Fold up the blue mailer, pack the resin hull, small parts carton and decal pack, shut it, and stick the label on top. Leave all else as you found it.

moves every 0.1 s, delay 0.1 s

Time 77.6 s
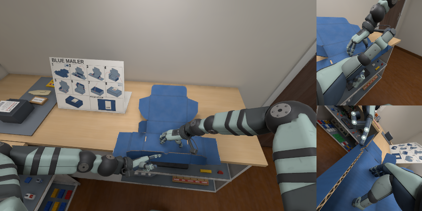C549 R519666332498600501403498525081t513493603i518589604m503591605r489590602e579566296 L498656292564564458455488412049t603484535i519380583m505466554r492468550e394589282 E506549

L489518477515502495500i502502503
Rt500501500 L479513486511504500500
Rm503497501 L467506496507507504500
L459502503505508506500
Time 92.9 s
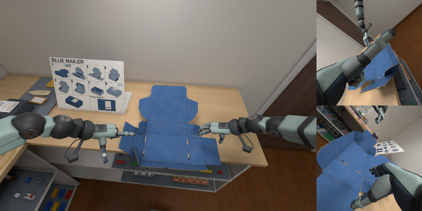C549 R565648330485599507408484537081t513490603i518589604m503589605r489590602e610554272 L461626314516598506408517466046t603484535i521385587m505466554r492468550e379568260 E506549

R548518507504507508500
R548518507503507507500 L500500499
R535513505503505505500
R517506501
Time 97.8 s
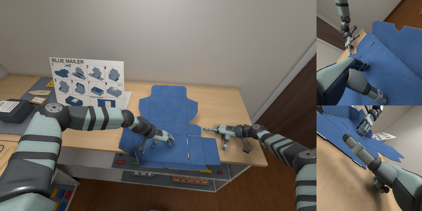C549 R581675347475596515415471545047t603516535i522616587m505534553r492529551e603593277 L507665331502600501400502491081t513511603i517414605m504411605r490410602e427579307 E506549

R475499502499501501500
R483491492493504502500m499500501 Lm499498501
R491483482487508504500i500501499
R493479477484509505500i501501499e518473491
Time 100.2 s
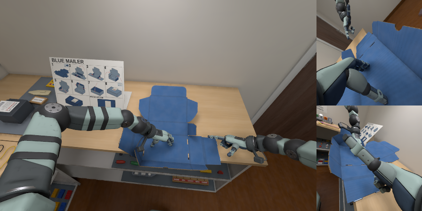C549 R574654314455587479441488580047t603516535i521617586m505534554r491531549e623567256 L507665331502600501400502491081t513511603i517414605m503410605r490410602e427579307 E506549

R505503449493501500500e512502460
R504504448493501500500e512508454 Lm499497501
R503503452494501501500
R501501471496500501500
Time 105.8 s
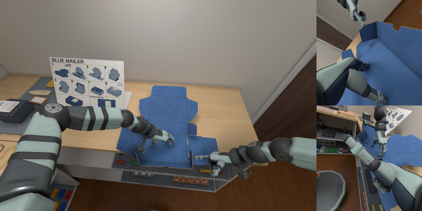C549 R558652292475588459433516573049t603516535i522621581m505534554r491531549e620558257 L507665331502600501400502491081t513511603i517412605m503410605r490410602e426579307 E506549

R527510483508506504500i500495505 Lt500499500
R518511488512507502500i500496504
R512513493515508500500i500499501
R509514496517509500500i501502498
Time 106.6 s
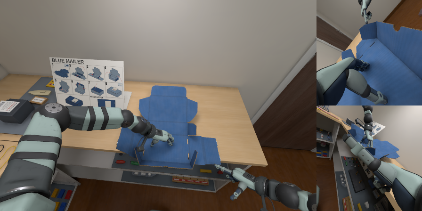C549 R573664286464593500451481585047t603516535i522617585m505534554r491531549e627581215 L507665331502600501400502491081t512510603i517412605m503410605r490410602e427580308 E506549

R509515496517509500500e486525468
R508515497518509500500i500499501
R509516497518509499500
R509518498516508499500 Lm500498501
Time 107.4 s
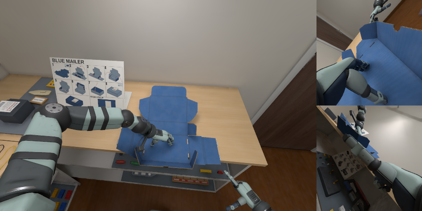C549 R581680287470582549470444577047t603516535i522617586m505534554r491531549e613606196 L507665331502600501400502491081t512510603i517412605m503410606r490410602e427580308 E506549

R502508502
hold
hold
Lm499499501
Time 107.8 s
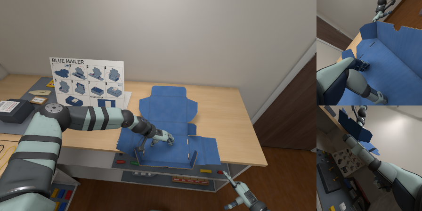C549 R583686288470582550470443576047t603516535i522617586m505534554r491531549e611611198 L507665331502600501400502491081t513510603i517412605m504410605r490410602e427580308 E506549

R500500500
hold
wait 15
R504495490
R508490480
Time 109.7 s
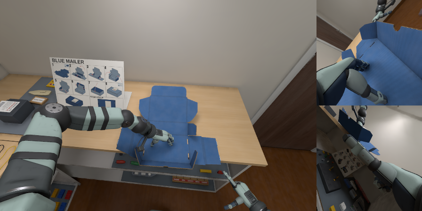C549 R583686288470582550470443576047t603516535i522617586m505534554r491531549e611611198 L507665331502600501400502491081t512510603i517412605m503410605r490410602e427580308 E506549

R509488475500499500500
R508489477e503482486
R505493487e501490491
R502497495
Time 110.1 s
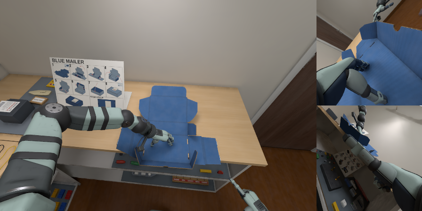C549 R587681278470582549470443576047t603516535i522617586m505534554r491531549e613603193 L507665331502600501400502491081t512510603i517412605m503410605r490410602e427580308 E506549

R500499500
hold
hold
hold
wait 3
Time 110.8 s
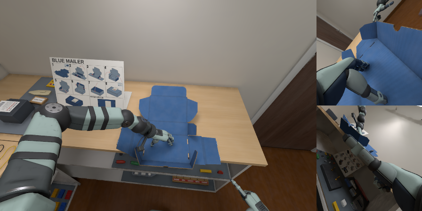C549 R587681278470582549470443576047t603516535i522617586m505534554r491531549e613602192 L507665331502600501400502491081t512510603i517412605m503410605r490410602e427580308 E506549

R501500499
R504500498499501499500
R510500495499501497500
R516500492498502496500
R523500491497502494500e508485502
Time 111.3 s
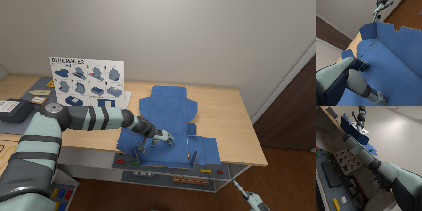C549 R590681276473583548469445577047t603516535i522617586m505534554r491531549e613601192 L507665331502600501400502491081t512510603i517412605m503410605r490410602e427580308 E506549

R527499490496502493500e511481505
R530497489496503492500e511479505
R532495489497503491500e511477506
R532493491497502490500e512475509
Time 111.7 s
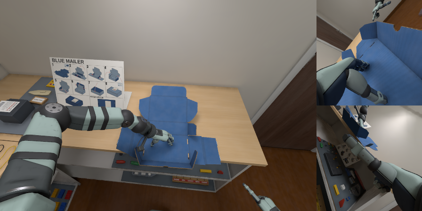C549 R602680272484588544467453582047t603516535i522617586m505534554r491531549e617593193 L507665331502600501400502491081t512510603i517412605m503410605r490410602e427580308 E506549

R531492494497500490500e513475514
R527491497498499491500e513477519
R523490501499499491500e513479524
R516491506499498493500e512482527
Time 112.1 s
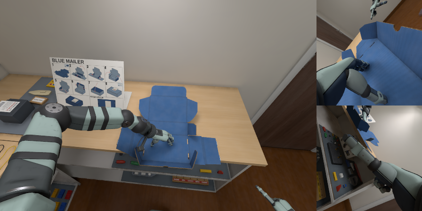C549 R616677269496591541461461583047t603516535i522617586m505534554r491531549e623583199 L507665331502600501400502491081t512510603i517412605m503410605r490410602e427580308 E506549

R509493509500497495500e510488528
R501495512501497497500e509493531
R493497513502497499500e507498531
R486500513502496502500e504503531
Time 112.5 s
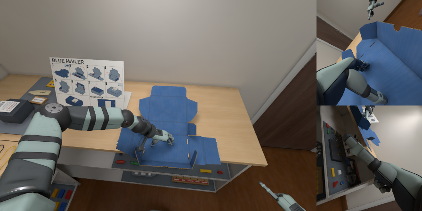C549 R619674273501591541455463581047t603516535i522617586m505534554r491531549e627577211 L507665331502600501400502491081t512510603i517412605m503410605r490410602e427580308 E506549

R480503512502496504500e501509531
R475506511503497506500e499514528
R470507508503498508500
R468508504502499509500
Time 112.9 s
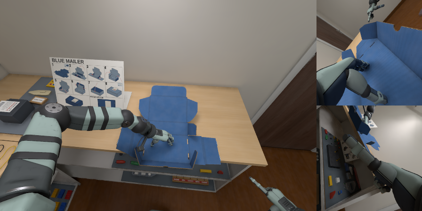C549 R610676279492589545453457577047t603516535i522617586m505534554r491531549e628580223 L507665331502600501400502491081t512510603i517412605m503410605r490410602e427580308 E506549

R468508502502500510500e495522518
R469508500502501510500e494522512
R471507498502501510500e494521508
R475505497501501509500
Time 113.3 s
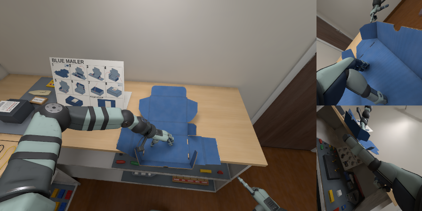C549 R597679280480586547460449576047t603516535i522617586m505534554r491531549e626590231 L507665331502600501400502491081t512510603i517412605m503410605r490410602e427580307 E506549

R478504496501502508500 Lm499498500
R482503496501502507500
R486503497500502505500
R491502498500501503500
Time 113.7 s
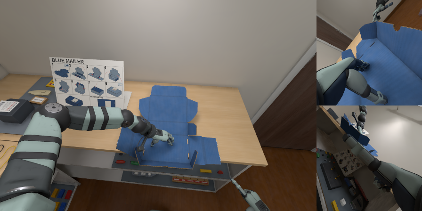C549 R588681278472582549468444576047t603516535i522617586m505534554r491531549e624597233 L507665331502600501400502491081t512510603i517412605m503410605r490410602e427579307 E506549

hold
R499500499
Lm500499501
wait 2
Lt501499500
hold
Lt501498500
Lt501497501
Lt501497501m499499501
Lt500496501
R497503507e499503499
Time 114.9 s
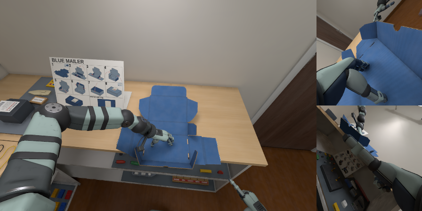C549 R587681278471582549470443577047t603516535i522617586m505534554r491531549e623598234 L507665331502600501400502491081t513508603i517412605m503410605r490410602e427579308 E506549

R492508516e497507501
R489511522e494511507 Lt500498500
R488511524e493512511 Lt500499500m500499501
R489508525
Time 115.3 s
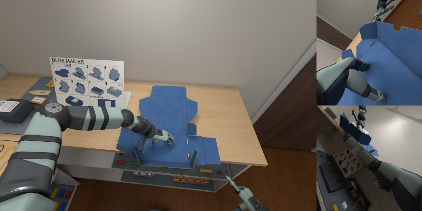C549 R584684284470582549470443576047t603516535i522617586m505534554r491531549e622601235 L507665331502600501400502491081t513506603i517412605m503410605r490410602e427579308 E506549

R490503525
R490500524
R490499523
R493488517498495502500
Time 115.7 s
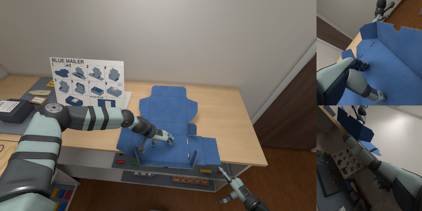C549 R580686294471582549470443576047t603516535i522617586m505534554r491531549e620603240 L507665331502600501400502491081t514506603i517412605m504410605r490410602e427579307 E506549

R499473509494489505500
R502466504492485506500i499499500
R500466505491484507500i499501499 Lm499499501
R493472507490485506500i499502497
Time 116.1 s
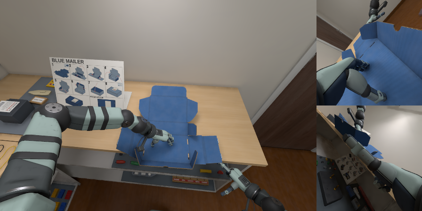C549 R578678299460583539463446576046t603516535i522616587m505534554r491531549e624593241 L507665331502600501400502491081t514506603i517412605m504410605r490410602e427579307 E506549

R485478510490485505500
R479483511490484504500i501502497 Lt499501501
R475485513490484504500i502502498 Lt499503500
R474491515491485499500i504501500 Lt499503500
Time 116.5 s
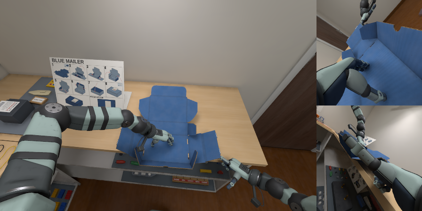C549 R572668302447583517451454574047t603516535i520617585m505534554r491531549e626584243 L507665331502600501400502491081t513507604i517412605m503411606r490410602e427580308 E506549

R474497517494485493500i505497504 Lt499504499m499498500
R478498516497485490500i505495505 Lt500504499
R483495514499485488500i503495505
R488495511499485486500i496493507 Lm500498500
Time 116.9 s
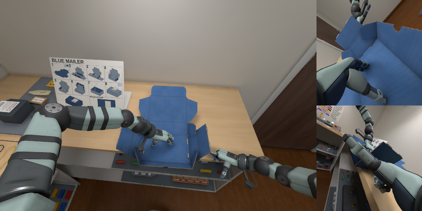C549 R562665308450587498433463564048t603516535i527620583m505534554r491531549e622580255 L507665331502600501400502491081t512511603i517412605m503411605r490410602e427579307 E506549

R491494509499486486500 Lt501500500
R490492507499488485500i497495506 Lt500499500
R487489505499491483500
R484489503498495481500i501502498e486476520 L498505498m499498501
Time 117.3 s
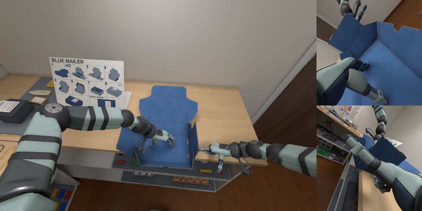C549 R559662312468594490416477550044t603516535i522611592m505534554r491531549e618572264 L507665331502600501400502491081t513511603i517412605m504410605r490410602e427579307 E506549

R482490502497497481500
R486493501498498487500
R493497500
R502503499501500504500
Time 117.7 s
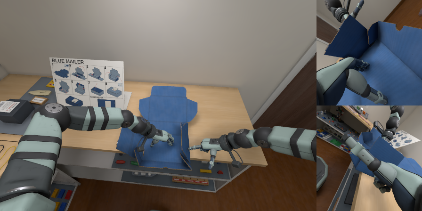C549 R554658314492599486411499545043t603516535i521610592m505534554r491531549e613563272 L507665331502600501400502491081t513511603i517412605m503410605r490410602e427580307 E506549

R510507498503501512500
R515510496503503516500
R514511494502507517500
R512512492500510516500
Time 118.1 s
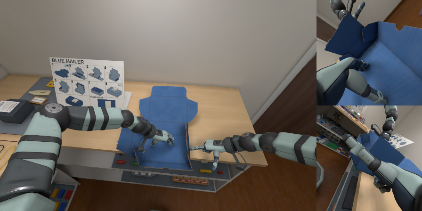C549 R557660313479597488413486547044t603516535i522611591m505534554r491531549e616568267 L507665331502600501400502491081t513511603i517412605m504410605r490410602e427580307 E506549

R510512491499512514500
R512511485499513513500 Lt500499500
R517508477500514513500
R520501471500513512500 Lm499499501
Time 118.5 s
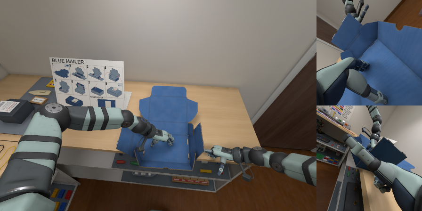C549 R561665309457590493427469560045t603516535i523612590m505534554r491531549e622578257 L507665331502600501400502491081t513511603i517412605m504410605r490410602e427580307 E506549

R519493468500511510500 Lt500499500
R515479470 Lt500498500
R507465476500500499500 Lt500500501
R499458488502495494500 Lt500501500
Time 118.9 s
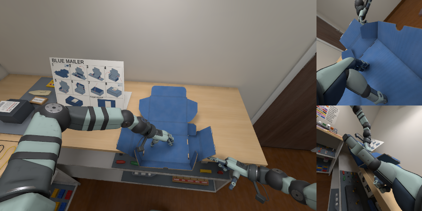C549 R569662297445583501442460571045t603516535i523613590m505534554r491531549e627578240 L507665331502600501400502491081t513509603i517412605m503410605r490410602e426580307 E506549

R495460500504492491500
R495465512505490488500 Lt500501500
R495467519505490485500 Lm499499500
R494468523506489484500
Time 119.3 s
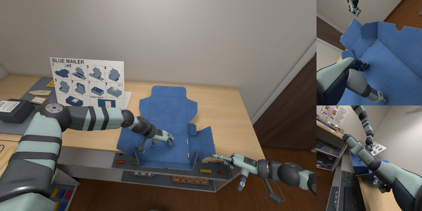C549 R568646296454589501431464563045t603516535i523613590m505534554r491531549e629574227 L507665331502600501400502491081t513510603i517412605m503410605r490410602e427580308 E506549

R494468523507489485500e498487523
R494468522507489485500
R493470521506490485500
R495477516505493489500
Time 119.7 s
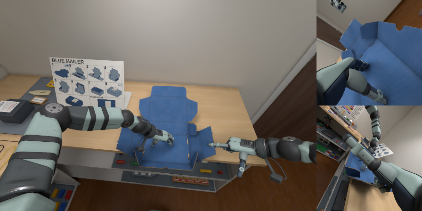C549 R567633305475597504415476547045t603516535i523613590m505534554r491531549e628568235 L507665331502600501400502491081t513511603i517412605m503410605r490410602e427580307 E506549

R498490507
Lm499499501
hold
R499500500t499497505i499494505m500498504r500499504
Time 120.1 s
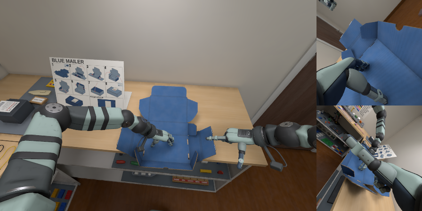C549 R566627309484599507410483541045t603516535i523613590m505534554r491531549e627564240 L507665331502600501400502491081t513511603i517412605m503410605r490410602e427580307 E506549

R494497510501496498500t488486530i494467516m499505535r500504534
R487493525502491495500t469479550i494464515m498527551r498530552
R482490534503488493500t445482556i496469509m497530542
R481489536503488492500t425497542i499483501
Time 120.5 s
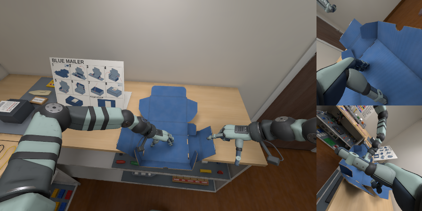C549 R564626315487599508408485535046t593503563i518587604m505536587r492533582e625561247 L507665331502600501400502491081t513511603i517412605m503410605r490410602e427580308 E506549

R482490534504488492500t437506522i500489500 Lm500498501
R482491533504488493500i500490500
R483495530503490494500t485507500i500490500
R485500526502492495500t496508499i500495500 Lm499499501
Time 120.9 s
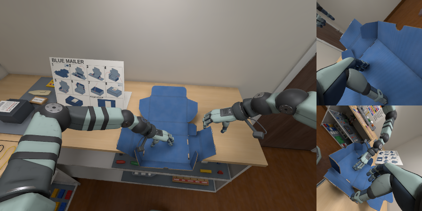C549 R557621329496599511402495517051t517500605i517568605m503560605r489561602e615552265 L507665331502600501400502491081t513511603i517412605m504410605r490410602e427580307 E506549

R488507520502495497500t499510500i500496500e480503524
R490513515501498498500t500511500
R492518512501499499500t500511500
R492519511t500506499i500496499m500498499
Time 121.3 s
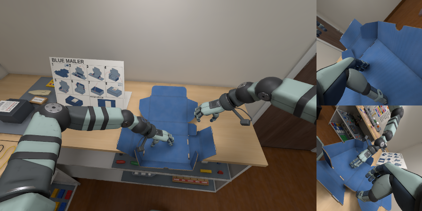C549 R551624339501599513400500509038t513510605i517561606m503560605r489561602e606551276 L507665331502600501400503491081t513511603i517412605m504410605r490410602e427579307 E506549

R492520510t500501500i500499500m501500500
R492520510t500502500
R494515507t500507499i500497500m500499500
Rt500501500i500501500m500501500
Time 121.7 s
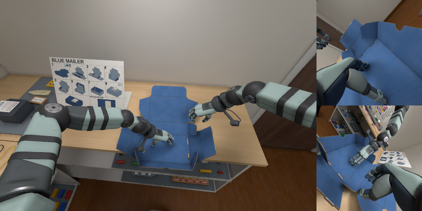C549 R548632344501599514400500509031t513516604i517559605m504560605r489561602e601556281 L507665331502600501400502491081t513511603i517412605m503410605r490410602e427579307 E506549

Rt500501500
Rm500501500
R500500499
R499507501
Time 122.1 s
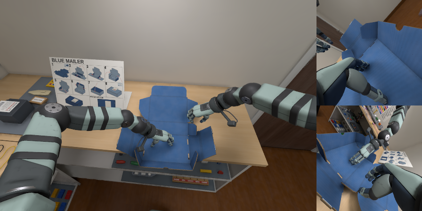C549 R547634344501599514400500509029t513519604i517560605m504561605r489561602e600556282 L507665331502600501400502491081t513511603i517412605m503410605r490410602e427579307 E506549

R498518504
R498524505 Lm499500500
R499524504
R500523503
